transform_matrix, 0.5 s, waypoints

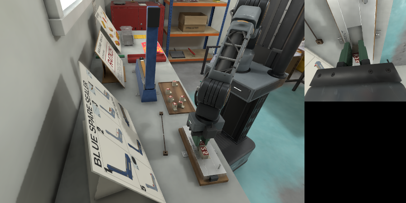R 574 265 64, 0 1 -100, -92 38 0, 18. Base. Camera 924 498 511, -43 -67 -61, -85 52 3
matrix: -0.384 -0.923 0.002 0.574 -0.923 0.384 0.008 0.265 -0.008 0.001 -1.000 0.064; gripper: 0.018
base: 0.000 0.000 0.000

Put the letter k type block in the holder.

matrix: -0.384 -0.923 0.003 0.576 -0.923 0.384 0.008 0.268 -0.008 0.001 -1.000 0.058; gripper: 0.000
